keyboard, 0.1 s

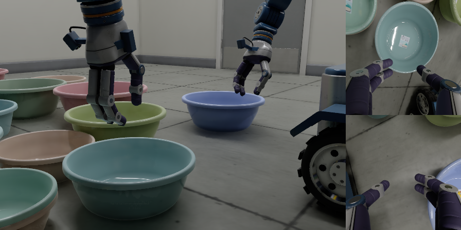R 222 156 989, -29 90 -31, -52 13 84, 51, tips 0 -37 145, 12 31 146, -12 31 146. L -81 119 559, 13 95 28, 44 -31 84, 48, tips 0 36 146, 12 -29 146, -12 -29 146. Camera 330, 0 23 97, 100 0 0

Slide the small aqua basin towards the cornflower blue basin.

R> d1 f2 s2 k3 e7 l2 x2 index 0 -3 0 middle 0 -3 0 L> a9 f6 s10 i1 q1 x12 thumb 0 -7 -1 index 0 5 0 middle 0 5 0
